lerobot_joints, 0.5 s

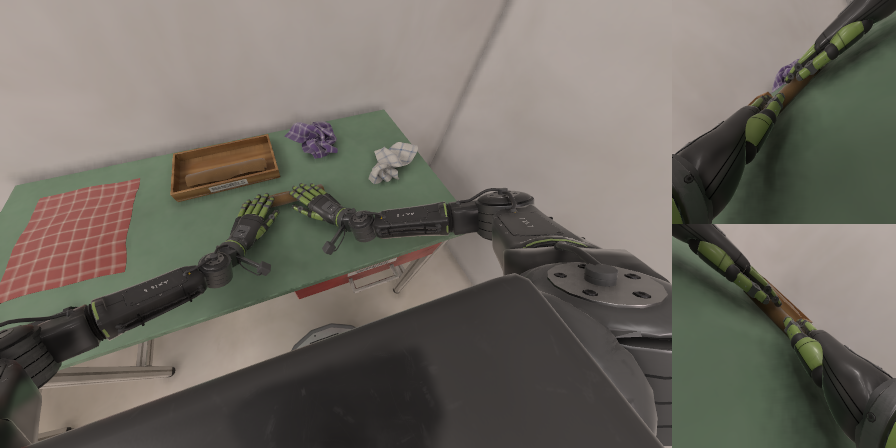R joints 46 42 -90 98 -28 -32 93, 504 -76 820, 42 24 -88, 76 44 48, 30, tips 55 104 74, 27 145 95, 4 153 103, -18 145 97, -40 123 85. L joints 47 42 -92 100 -28 -33 94, 499 80 821, 42 -23 -88, -76 44 -48, 30, tips 55 -104 75, 27 -144 95, 4 -153 103, -18 -145 98, -40 -123 85. Torso joints 479. Base. Head -18 58. Camera 87 -21 1433, 50 -16 -85, -31 -95 0
{"right_j1.pos": 46.4, "right_j2.pos": 41.6, "right_j3.pos": -89.9, "right_j4.pos": 98.4, "right_j5.pos": -27.9, "right_j6.pos": -31.8, "right_j7.pos": 92.9, "right_grip.pos": 31, "right_thumb_x.pos": 55.2, "right_thumb_y.pos": 103.8, "right_thumb_z.pos": 74.1, "right_index_x.pos": 26.8, "right_index_y.pos": 145.0, "right_index_z.pos": 94.7, "right_middle_x.pos": 4.3, "right_middle_y.pos": 152.6, "right_middle_z.pos": 103.1, "right_ring_x.pos": -17.7, "right_ring_y.pos": 145.4, "right_ring_z.pos": 97.1, "right_little_x.pos": -40.3, "right_little_y.pos": 123.2, "right_little_z.pos": 85.1, "left_j1.pos": 47.2, "left_j2.pos": 42.4, "left_j3.pos": -91.6, "left_j4.pos": 99.7, "left_j5.pos": -28.3, "left_j6.pos": -33.5, "left_j7.pos": 94.0, "left_grip.pos": 31, "left_thumb_x.pos": 55.2, "left_thumb_y.pos": -103.8, "left_thumb_z.pos": 74.6, "left_index_x.pos": 26.7, "left_index_y.pos": -144.2, "left_index_z.pos": 95.5, "left_middle_x.pos": 3.9, "left_middle_y.pos": -153.0, "left_middle_z.pos": 102.5, "left_ring_x.pos": -18.1, "left_ring_y.pos": -144.9, "left_ring_z.pos": 98.0, "left_little_x.pos": -39.8, "left_little_y.pos": -122.6, "left_little_z.pos": 85.1, "t1.pos": 478.7, "forward.pos": 0.0, "left.pos": 0.0, "turn_left.pos": 0.0, "pan.pos": -17.9, "tilt.pos": 58.0}

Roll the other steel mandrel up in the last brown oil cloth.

{"right_j1.pos": 47.8, "right_j2.pos": 40.6, "right_j3.pos": -90.4, "right_j4.pos": 96.2, "right_j5.pos": -25.5, "right_j6.pos": -30.7, "right_j7.pos": 92.0, "right_grip.pos": 28, "right_thumb_x.pos": 55.2, "right_thumb_y.pos": 103.7, "right_thumb_z.pos": 74.2, "right_index_x.pos": 26.8, "right_index_y.pos": 141.1, "right_index_z.pos": 99.3, "right_middle_x.pos": 4.2, "right_middle_y.pos": 149.5, "right_middle_z.pos": 105.3, "right_ring_x.pos": -18.0, "right_ring_y.pos": 145.5, "right_ring_z.pos": 97.2, "right_little_x.pos": -40.3, "right_little_y.pos": 122.5, "right_little_z.pos": 85.7, "left_j1.pos": 48.6, "left_j2.pos": 41.4, "left_j3.pos": -92.1, "left_j4.pos": 97.5, "left_j5.pos": -25.7, "left_j6.pos": -32.1, "left_j7.pos": 93.1, "left_grip.pos": 29, "left_thumb_x.pos": 55.5, "left_thumb_y.pos": -103.4, "left_thumb_z.pos": 74.2, "left_index_x.pos": 26.3, "left_index_y.pos": -143.0, "left_index_z.pos": 96.9, "left_middle_x.pos": 4.8, "left_middle_y.pos": -149.6, "left_middle_z.pos": 106.3, "left_ring_x.pos": -17.7, "left_ring_y.pos": -143.7, "left_ring_z.pos": 98.2, "left_little_x.pos": -39.7, "left_little_y.pos": -122.5, "left_little_z.pos": 85.2, "t1.pos": 478.5, "forward.pos": 0.0, "left.pos": 0.0, "turn_left.pos": 0.0, "pan.pos": -17.8, "tilt.pos": 58.0}
